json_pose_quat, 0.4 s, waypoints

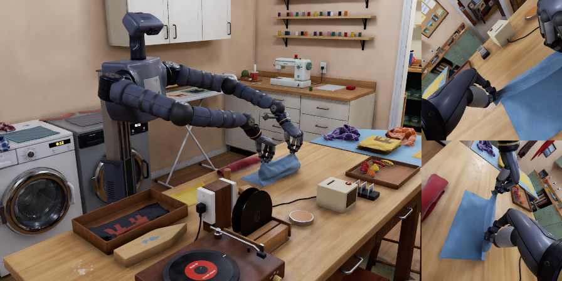R 615 116 107, 0 0 -100, 61 79 0, 0, tips 16 41 125, 22 48 125, 8 51 127, -13 47 122, -28 49 109. L 703 285 105, 6 -2 -100, -90 44 -6, 0, tips 14 -41 125, 22 -46 124, 9 -52 127, -12 -47 122, -28 -49 110. Base. Camera 1135 -1514 734, -41 86 -30, 90 43 -2
{"right": {"position": [0.615, 0.116, 0.107], "rotation": [0.001, -0.322, -0.947, 0.000], "gripper": 0.000, "thumb": [0.016, 0.041, 0.125], "index": [0.022, 0.048, 0.125], "middle": [0.008, 0.051, 0.127], "ring": [-0.013, 0.047, 0.122], "little": [-0.028, 0.049, 0.109]}, "left": {"position": [0.703, 0.285, 0.105], "rotation": [0.018, -0.528, 0.849, -0.024], "gripper": 0.000, "thumb": [0.014, -0.041, 0.125], "index": [0.022, -0.046, 0.124], "middle": [0.009, -0.052, 0.127], "ring": [-0.012, -0.047, 0.122], "little": [-0.028, -0.049, 0.110]}, "base": [0.000, 0.000, 0.000]}

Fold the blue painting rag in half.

{"right": {"position": [0.581, 0.130, 0.086], "rotation": [0.000, -0.306, -0.952, 0.000], "thumb": [0.019, 0.074, 0.108], "index": [0.019, 0.030, 0.116], "middle": [0.005, 0.038, 0.120], "ring": [-0.013, 0.048, 0.122]}, "left": {"position": [0.668, 0.300, 0.084], "rotation": [0.022, -0.528, 0.848, -0.036], "thumb": [0.018, -0.073, 0.109], "index": [0.019, -0.031, 0.117], "middle": [0.005, -0.039, 0.120], "ring": [-0.012, -0.048, 0.122], "little": [-0.028, -0.050, 0.109]}}
